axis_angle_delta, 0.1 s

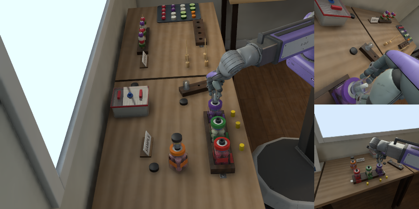R 588 38 162, -3 6 -100, 6 -100 -7, 25, tips 15 23 121, 24 63 123, 6 64 123, -8 29 64, -17 31 56. Base. Camera 1130 1054 1071, -21 -74 -64, -93 34 -9

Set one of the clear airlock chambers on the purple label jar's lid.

position: 0.0 0.0 0.0; gripper: 2.4; index: 0.0 0.1 -0.1; middle: 0.0 0.1 0.0; little: 0.1 0.0 -0.1
